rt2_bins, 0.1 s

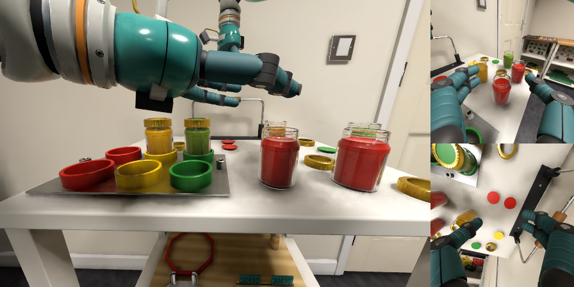R 610 -213 991, 0 0 -100, 100 3 0, 66, tips 0 -42 141, 12 41 143, -12 41 143. L 352 -138 946, 19 -97 -16, -98 -19 -1, 78, tips 0 49 145, 12 -47 147, -12 -47 147. Base. Camera 180 -30 927, 92 -31 -25, -32 -95 0

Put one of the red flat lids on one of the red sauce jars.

0 130 127 118 128 128 139 133 128 132 123 128 124 122 128 124 122 128 128 128 128 128 128 96 128 128 128 128 128 128 128 128 128 128 128 128
